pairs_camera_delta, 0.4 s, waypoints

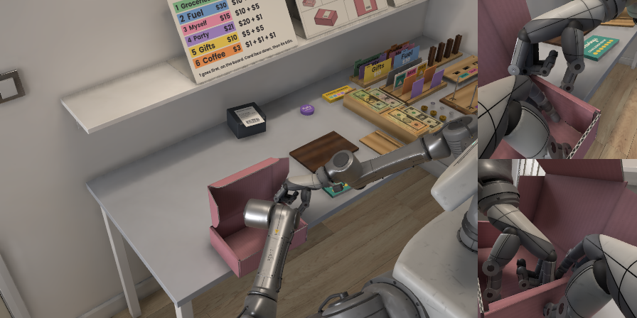R 144 163 1597, -33 88 35, -92 -38 6, 22, tips 14 24 133, 19 78 134, 7 46 77, -11 43 68. L 153 223 1578, 43 72 54, 5 58 -81, 21, tips 14 -25 134, 16 -77 136, 7 -47 80, -11 -43 71. Base. Camera 1198, -3 -77 -63

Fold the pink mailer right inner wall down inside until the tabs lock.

R: position x=-3 y=+18 z=+10 rotation rx=-2.1 ry=+0.8 rz=+0.1 grip=-18 thumb thumb_x=+3 thumb_y=+16 thumb_z=-3 index index_x=+0 index_y=-1 index_z=+1 middle middle_x=+1 middle_y=-1 middle_z=+1 ring ring_x=+0 ring_y=+0 ring_z=+0 | L: position x=-36 y=+3 z=-27 rotation rx=-0.9 ry=-1.4 rz=+5.4 grip=+4 thumb thumb_x=+0 thumb_y=+0 thumb_z=+0 index index_x=+1 index_y=-9 index_z=+1 middle middle_x=+0 middle_y=+0 middle_z=+0 ring ring_x=+0 ring_y=+0 ring_z=+0 | base forward=+0 left=+0 turn_left=+0.0
